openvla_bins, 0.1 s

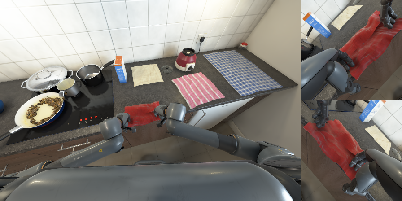R 59 114 650, 6 65 76, -48 -65 59, 50, tips 17 14 124, 27 80 125, 6 80 124, -16 81 121. L -146 152 624, 0 65 76, 3 76 -65, 50, tips 16 -14 124, 26 -79 124, 6 -80 125, -16 -80 121. Base. Head -2 55. Camera 1520, 0 -57 -82

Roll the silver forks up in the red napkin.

128 127 127 137 125 132 133 128 128 128 128 128 129 128 128 128 128 128 128 129 127 127 137 127 125 133 128 128 128 128 128 128 128 128 128 128 128 128 128 128 128 128 128
